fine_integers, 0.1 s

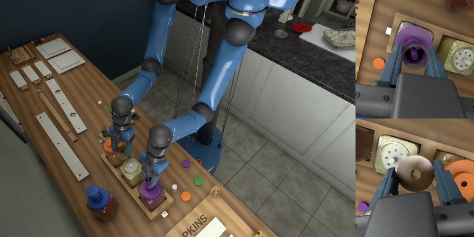R 649 130 1082, 31 15 -94, 44 -90 0, 55. L 645 321 1110, 34 4 -94, 13 -99 0, 36. Base. Camera 804 640 1913, -43 -45 -78, -74 68 1
64871,12998,108212,-29392,-6808,-5191,5519,64459,32124,110954,-30681,-2080,-5404,3567,0,0,0

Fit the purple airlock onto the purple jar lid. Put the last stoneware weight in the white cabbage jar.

64861,12963,108236,-29395,-6804,-5190,4782,64453,32094,110093,-30684,-2080,-5395,2329,4,19,1
